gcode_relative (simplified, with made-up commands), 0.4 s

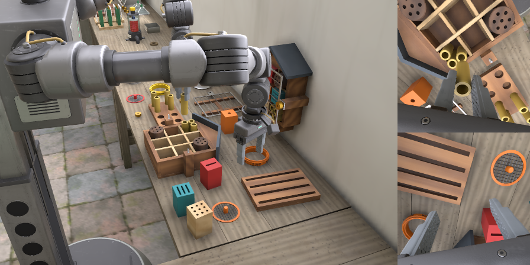R 581 -197 948, 0 0 -100, -87 -49 0, 74. L 443 126 998, -1 1 -100, -73 69 1, 23. Base. Camera 230 -1014 1585, 19 82 -54, 97 -23 0

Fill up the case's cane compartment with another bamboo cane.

T2 G91 G1 X1.4 Y-28.8 Z-24.7 A-0.2 B-0.3 C4.0 S0.3
